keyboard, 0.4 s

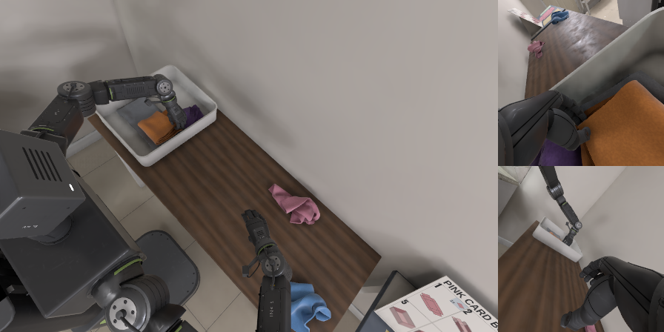R 102 838 202, -13 93 35, -31 -37 88, 64, tips 13 1 104, 17 78 105, 4 78 105, -10 78 102, -23 78 90. L -217 977 686, -22 97 11, -76 -24 60, 12, tips 13 -31 102, 18 -54 104, 3 -56 104, -11 -54 102, -23 -56 92. Base. Camera 1828, 11 89 45, 99 -13 0

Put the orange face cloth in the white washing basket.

L> a4 w2 i1 j2 x11 thumb 0 -2 0 index 0 3 -1 middle 0 3 0 ring 0 4 0 little 0 3 0
